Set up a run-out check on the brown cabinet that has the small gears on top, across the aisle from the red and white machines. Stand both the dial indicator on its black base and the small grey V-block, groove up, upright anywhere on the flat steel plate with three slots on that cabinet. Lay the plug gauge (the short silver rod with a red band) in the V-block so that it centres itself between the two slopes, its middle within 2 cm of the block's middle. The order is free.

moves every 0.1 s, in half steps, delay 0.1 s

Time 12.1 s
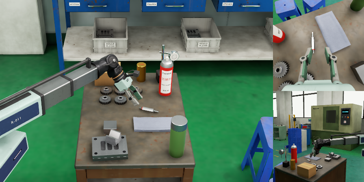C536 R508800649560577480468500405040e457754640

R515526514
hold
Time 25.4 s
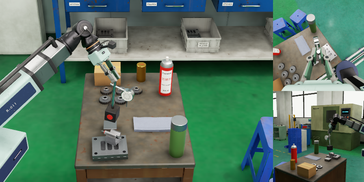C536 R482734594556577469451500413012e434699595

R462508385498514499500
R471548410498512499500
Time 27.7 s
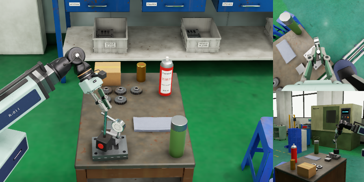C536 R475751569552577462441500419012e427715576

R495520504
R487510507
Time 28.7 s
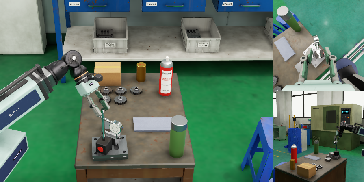C536 R471756572552577463441500419038e424719577

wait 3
R502502501
hold
hold
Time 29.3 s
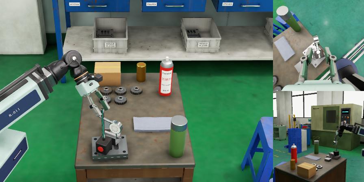C536 R471756572552577463441500419038e424719577

hold
R500480500
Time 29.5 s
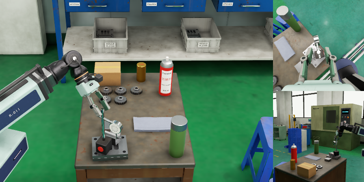C536 R471756572552577463441500419038e424719577

R497460500500500500506
R490432507
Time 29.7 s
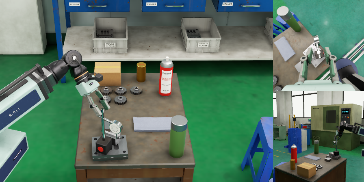C536 R471754572552577463441500419038e424719577

R478416516498500499517
R464412528
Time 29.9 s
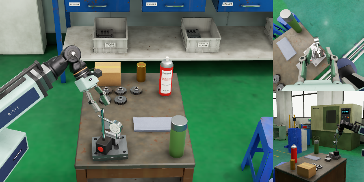C536 R470749572552577463441500419047e424715578

R452418536500500500506
R453436535
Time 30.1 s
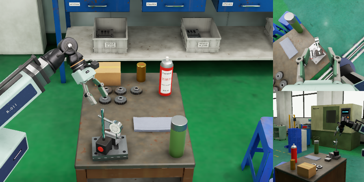C536 R467741575552577462441500419058e422709580

R462454526
R478474516
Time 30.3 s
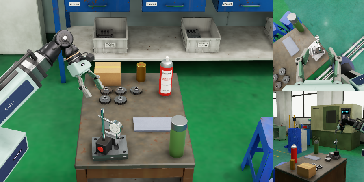C536 R463735578552577463441501419060e419703582

hold
hold
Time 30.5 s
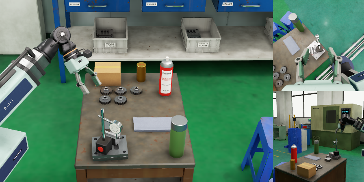C536 R461733579552577463441500419060e417701584

hold
hold
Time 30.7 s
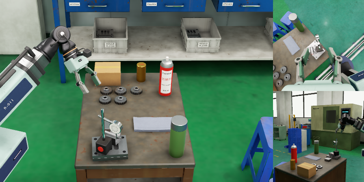C536 R461733579552577463441500419060e417701584

hold
hold
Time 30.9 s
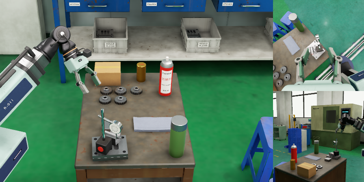C536 R461733579552577463441500419060e417701584

hold
hold
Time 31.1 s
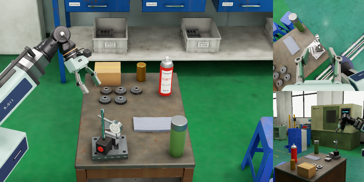C536 R461733579552577463441500419060e417701584

hold
hold
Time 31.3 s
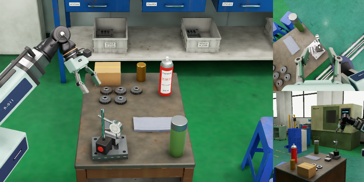C536 R461733579552577463441500419060e417701584

done
